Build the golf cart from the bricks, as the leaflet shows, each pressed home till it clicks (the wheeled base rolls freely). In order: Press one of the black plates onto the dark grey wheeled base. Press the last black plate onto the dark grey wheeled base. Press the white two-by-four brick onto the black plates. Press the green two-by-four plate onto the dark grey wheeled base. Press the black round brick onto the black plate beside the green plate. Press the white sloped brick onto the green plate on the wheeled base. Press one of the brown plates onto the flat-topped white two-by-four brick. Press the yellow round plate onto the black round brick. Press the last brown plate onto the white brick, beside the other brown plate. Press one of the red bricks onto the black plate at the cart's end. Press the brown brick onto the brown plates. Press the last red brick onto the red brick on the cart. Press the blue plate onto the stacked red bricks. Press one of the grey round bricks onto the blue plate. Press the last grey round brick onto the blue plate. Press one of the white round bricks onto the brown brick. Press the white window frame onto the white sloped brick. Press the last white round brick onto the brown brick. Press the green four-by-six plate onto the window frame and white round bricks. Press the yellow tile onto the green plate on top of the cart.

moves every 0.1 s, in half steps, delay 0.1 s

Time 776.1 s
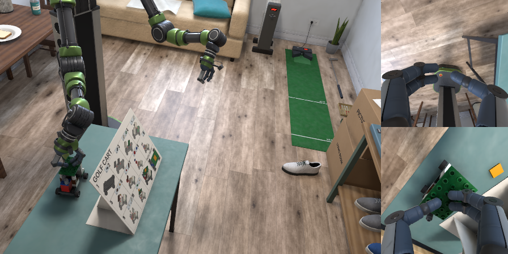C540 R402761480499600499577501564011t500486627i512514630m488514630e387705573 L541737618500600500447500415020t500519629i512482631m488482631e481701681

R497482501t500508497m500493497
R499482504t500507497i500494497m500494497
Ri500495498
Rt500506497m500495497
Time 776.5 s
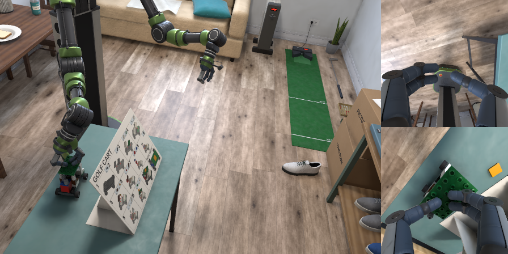C540 R402759479499600499577501564011t500486628i512514630m488514631e387705573 L540737618500600500447500415020t500519629i512482631m488482631e480701681

hold
hold
R499496502m500495498
Rt500505497i500496498
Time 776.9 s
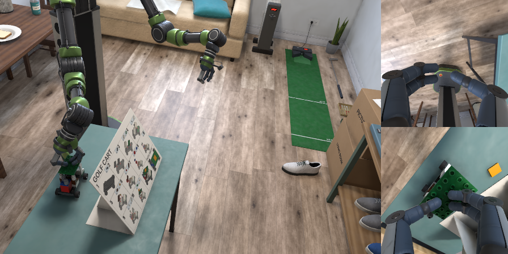C540 R402759479499600499577501564011t500486629i512514631m488514631e387705573 L540737618500600500447500415020t500519629i512482631m488482631e480701682

hold
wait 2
R499500502
R499500502502500501500
R499504502
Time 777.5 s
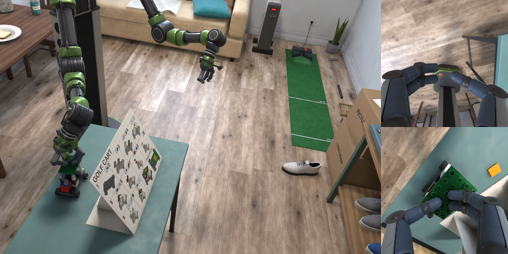C540 R402759479499600499577501564011t500486628i512514631m488514631e387705573 L540737618500600500447500415020t500519629i512482631m488482631e480701682

R499508504
R499510504
R499510504
hold
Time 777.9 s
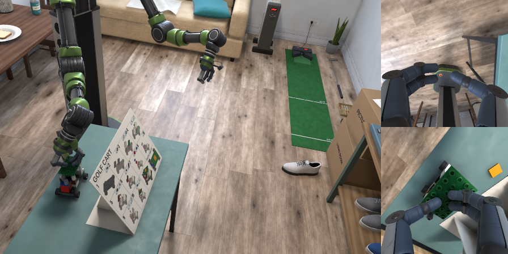C540 R402760479499600500577501564011t500486628i512514631m488514631e387704572 L540737618500600500447500415020t500519629i512482631m488482631e480701682

R499504504
hold
hold
hold
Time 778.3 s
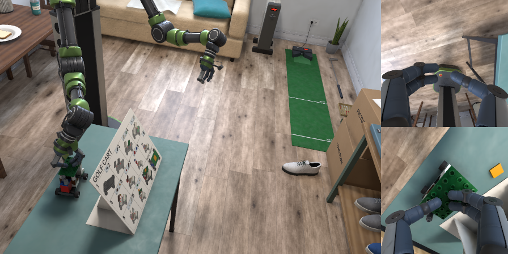C540 R402761479499600500577501564011t500486628i512514631m488514631e387704572 L540737618500600500447500415020t500519629i512482631m488482631e480701682

hold
hold
R499506504t500510494i500492496m500492496
R499512504t500516488i500487493m500487492
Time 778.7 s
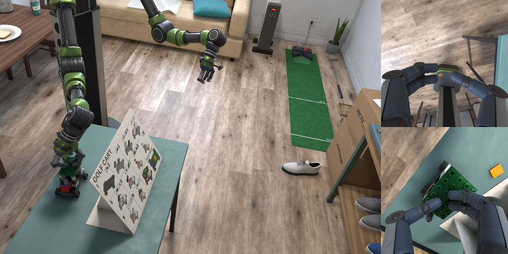C540 R402761479499600500577501564011t500486628i512514631m488514631e387704572 L540737618500600500447500415020t500519629i512482631m488482631e480701682

R500516506t500519486i500485492m500484491
R499522508
R499526508
R497526507
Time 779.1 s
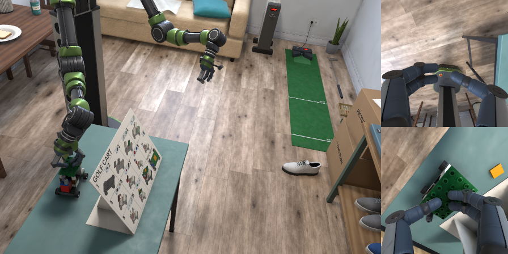C540 R402762480499600500577501564011t500486628i512514630m488514631e387704572 L540737618500600500447500415020t500519629i512482631m488482631e480701682

hold
hold
hold
hold
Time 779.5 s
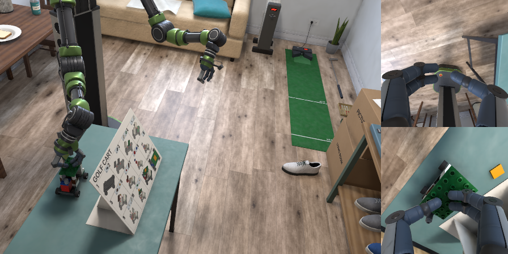C540 R402762480499600499577501564011t500486628i512514630m488514630e387704573 L540737619500600500447500415020t500519629i512482631m488482631e481701681

R497512501t500514491i500488494m500488494
R498502499t500505497i500496498m500496498
R499498497t500499500i500501500m500501500
R499496497
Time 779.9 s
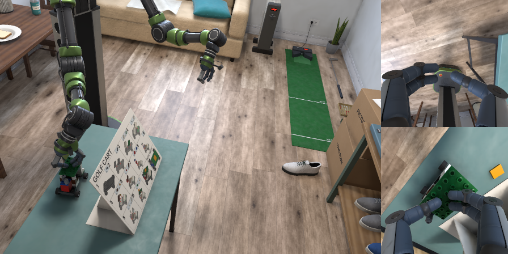C540 R402762480499600500577501564011t500486628i512514630m488514631e387704573 L540737618500600500447500415020t500519629i512482631m488482631e481701681

R500494500t500499500
R500490504
R505476515
R515464529500496500500t500499501m500501500
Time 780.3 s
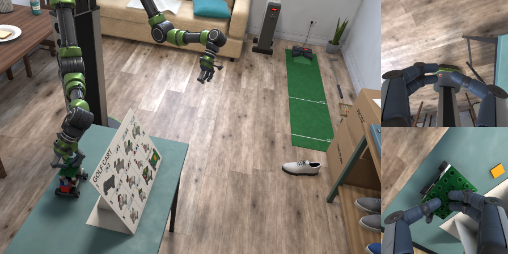C540 R402762479499600500577501564012t500485628i512515630m488515630e387704572 L540737618500600500447500415020t500519629i512482631m488482631e481701681

R540464558500484500500
R566474585500468500500t500498501
R587488608500454500500
R594502613500448500500
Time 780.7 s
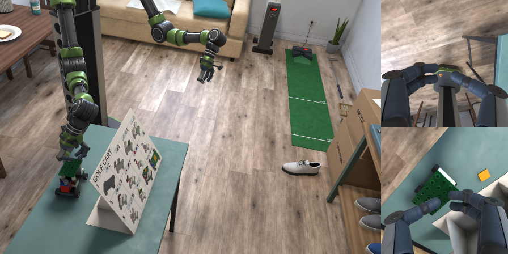C540 R406757485499600500574501567014t500485629i512515630m488515630e388708579 L540737618500600500447500415020t500519629i512482631m488482631e480701682

R592532608501444498500
R585564592501446498500
R566594563501452498500
R546608537501460498500
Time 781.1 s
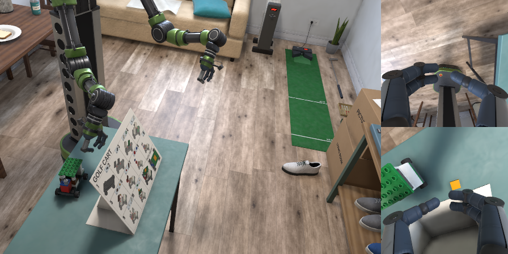C540 R424761505499600499546501589015t500483629i512515630m488516630e387715594 L540737618500600500447500415020t500519629i512482631m488482631e480701682

R524600516501472498500
R510582508
R501552503
R499528502
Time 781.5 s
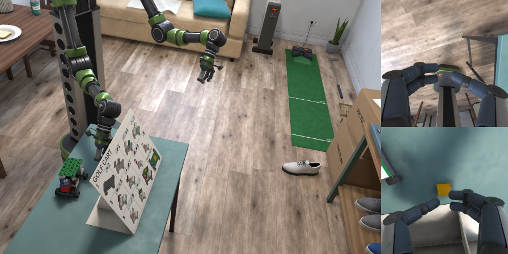C540 R430778509499600500529500596015t500483629i512515630m488516630e387717598 L540737618500600500447500415020t500519629i512482631m488482631e481701681

hold
R497504501
hold
hold
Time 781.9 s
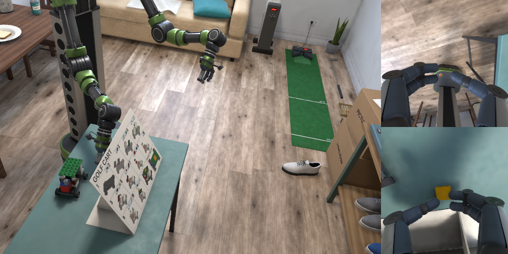C540 R430782510500600500528500596015t500483629i512515630m488516630e387717598 L540737618500600500447500415020t500519629i512482631m488482631e480701682

hold
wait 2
Rt500491500i500509500m500509500
R499500502501498498500t500490500i500510500m500510500
hold
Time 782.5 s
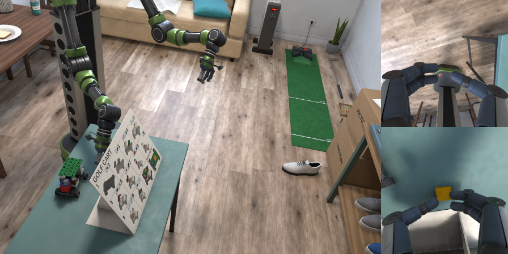C540 R430782509500600500528500596022t500479629i512519630m488519630e387717598 L540737618500600500447500415020t500519629i512482631m488482631e480701682

R497502501500498500500
R499508502500498500500
R499514502
R499518502
